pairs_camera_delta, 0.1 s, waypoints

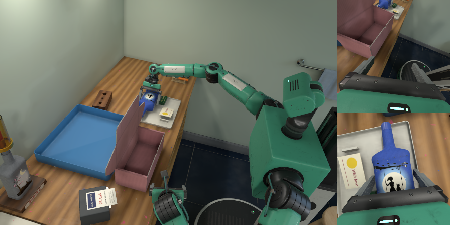R -129 -72 1620, -22 96 18, -96 -24 12, 110. L -3 299 1002, 0 -2 100, 100 5 0, 110. Base. Camera 995, 11 -78 -62

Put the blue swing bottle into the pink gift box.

R: position x=+0 y=+0 z=+0 rotation rx=+0.1 ry=-0.6 rz=-0.1 | L: position x=+0 y=+0 z=+0 | base forward=+0 left=+0 turn_left=+0.0
